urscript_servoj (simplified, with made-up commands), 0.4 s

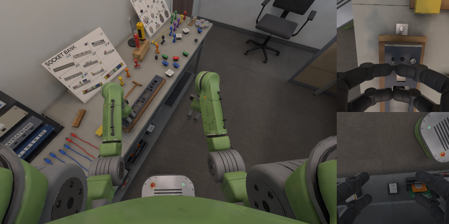R joints -6 -20 66 65 124 143 -18, 466 -160 126, 0 0 -100, -84 54 0, 64, tips 18 -40 147, 18 40 146, -18 40 146, -18 -40 146. L joints 4 -17 54 69 49 -133 -75, 465 227 76, 0 0 -100, 48 87 0, 3, tips 18 10 131, 18 -9 131, -18 -7 130, -18 7 130. Torso joints 750. Base. Camera 99 -1 799, 49 -1 -87, -2 -100 0
right: servoj([-0.0972, -0.3504, 1.1440, 1.1316, 2.1680, 2.4871, -0.3079])
right: rq_move(125)
right: set_thumb([0.018, -0.040, 0.147])
right: set_index([0.018, 0.040, 0.146])
right: set_middle([-0.018, 0.040, 0.146])
right: set_ring([-0.018, -0.040, 0.146])
left: servoj([0.0749, -0.3012, 0.9429, 1.1957, 0.8487, -2.3155, -1.3010])
left: rq_move(249)
left: set_thumb([0.018, 0.010, 0.131])
left: set_index([0.018, -0.009, 0.131])
left: set_middle([-0.018, -0.007, 0.130])
left: set_ring([-0.018, 0.007, 0.130])
set_torso([0.750])
set_base([0.000, 0.000, 0.0000])

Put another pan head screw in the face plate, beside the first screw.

right: rq_move(126)
left: servoj([0.0726, -0.2917, 0.9102, 1.1954, 0.8219, -2.2753, -1.3260])
left: rq_move(255)
left: set_thumb([0.018, 0.007, 0.129])
left: set_index([0.018, -0.005, 0.129])
left: set_middle([-0.018, -0.005, 0.129])
left: set_ring([-0.018, 0.005, 0.129])
set_base([0.000, 0.000, -0.0002])
